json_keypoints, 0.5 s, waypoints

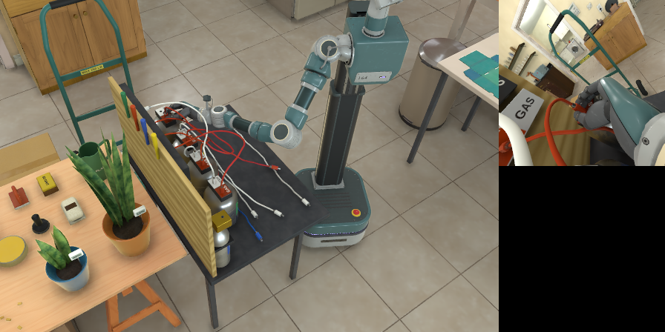R 36 -787 918, 29 -94 -16, -96 -29 -6, 12, tips 16 33 124, 23 59 125, 7 60 125, -10 42 58, -22 42 52. Base. Camera 1501 -564 2334, -64 5 -77, 7 100 1
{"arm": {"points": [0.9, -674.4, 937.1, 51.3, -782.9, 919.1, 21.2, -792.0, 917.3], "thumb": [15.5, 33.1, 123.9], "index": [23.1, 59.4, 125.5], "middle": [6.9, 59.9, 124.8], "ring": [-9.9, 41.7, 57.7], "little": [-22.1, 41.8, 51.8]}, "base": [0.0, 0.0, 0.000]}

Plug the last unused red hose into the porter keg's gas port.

{"arm": {"points": [1.3, -674.6, 936.0, 57.6, -781.4, 918.2, 15.4, -794.0, 915.5], "thumb": [14.5, 27.9, 123.8], "index": [23.5, 65.5, 125.4], "middle": [5.5, 68.0, 125.2], "ring": [-9.9, 40.7, 65.0], "little": [-21.4, 39.0, 59.4]}}
